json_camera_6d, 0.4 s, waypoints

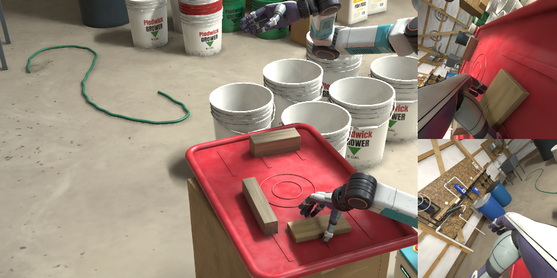R 137 -339 1779, -73 53 -43, -60 -20 78, 93, tips 15 -10 122, 21 103 119, 4 105 123, -13 105 119, -28 101 98. L 303 238 1681, -32 84 44, 23 52 -82, 93, tips 13 8 122, 21 -100 120, 4 -102 123, -12 -102 120, -28 -100 100. Camera 1716, -5 -85 -52
{"right": {"position": [0.137, -0.339, 1.779], "rotation": [-0.330, -0.824, -0.460, -0.597, -0.195, 0.778], "gripper": 0.093, "thumb": [0.015, -0.010, 0.122], "index": [0.021, 0.103, 0.119], "middle": [0.004, 0.105, 0.123], "ring": [-0.013, 0.105, 0.119], "little": [-0.028, 0.101, 0.098]}, "left": {"position": [0.303, 0.238, 1.681], "rotation": [0.918, 0.166, 0.361, 0.231, 0.517, -0.824], "gripper": 0.093, "thumb": [0.013, 0.008, 0.122], "index": [0.021, -0.100, 0.120], "middle": [0.004, -0.102, 0.123], "ring": [-0.012, -0.102, 0.120], "little": [-0.028, -0.100, 0.100]}}

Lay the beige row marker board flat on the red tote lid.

{"right": {"position": [0.137, -0.338, 1.779], "rotation": [-0.330, -0.824, -0.460, -0.597, -0.196, 0.778], "gripper": 0.093, "thumb": [0.015, -0.010, 0.122], "index": [0.021, 0.103, 0.119], "middle": [0.004, 0.105, 0.123], "ring": [-0.013, 0.105, 0.119], "little": [-0.028, 0.101, 0.098]}, "left": {"position": [0.303, 0.240, 1.683], "rotation": [0.918, 0.162, 0.361, 0.229, 0.526, -0.819], "gripper": 0.081, "thumb": [0.015, 0.000, 0.122], "index": [0.021, -0.093, 0.122], "middle": [0.004, -0.095, 0.123], "ring": [-0.012, -0.094, 0.120], "little": [-0.028, -0.093, 0.103]}}
